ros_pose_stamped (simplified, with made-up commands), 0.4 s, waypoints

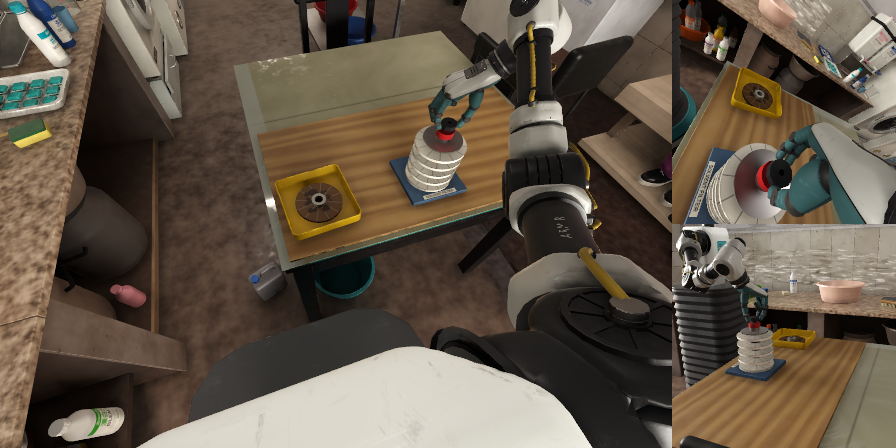R 513 -457 214, 0 0 -100, 36 93 0, 34, tips 15 22 125, 24 71 126, 6 71 126, -10 40 66, -21 39 60. Base. Camera 71 -27 670, 48 -16 -86, -31 -95 1
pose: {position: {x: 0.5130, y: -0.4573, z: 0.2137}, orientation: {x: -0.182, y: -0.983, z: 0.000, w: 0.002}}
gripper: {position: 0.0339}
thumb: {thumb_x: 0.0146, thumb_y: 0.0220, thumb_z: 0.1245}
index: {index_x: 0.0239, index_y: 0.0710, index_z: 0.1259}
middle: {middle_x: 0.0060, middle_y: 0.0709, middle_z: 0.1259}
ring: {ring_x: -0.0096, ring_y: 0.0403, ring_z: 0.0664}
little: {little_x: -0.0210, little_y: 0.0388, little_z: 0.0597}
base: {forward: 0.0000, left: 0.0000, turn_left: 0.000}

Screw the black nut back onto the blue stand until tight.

pose: {position: {x: 0.5118, y: -0.4580, z: 0.2141}, orientation: {x: -0.478, y: -0.878, z: 0.001, w: 0.001}}
gripper: {position: 0.0159}
thumb: {thumb_x: 0.0168, thumb_y: 0.0379, thumb_z: 0.1208}
index: {index_x: 0.0228, index_y: 0.0619, index_z: 0.1238}
middle: {middle_x: 0.0062, middle_y: 0.0625, middle_z: 0.1232}
ring: {ring_x: -0.0097, ring_y: 0.0403, ring_z: 0.0634}
little: {little_x: -0.0210, little_y: 0.0393, little_z: 0.0572}
base: {forward: 0.0001, left: 0.0003, turn_left: 0.000}
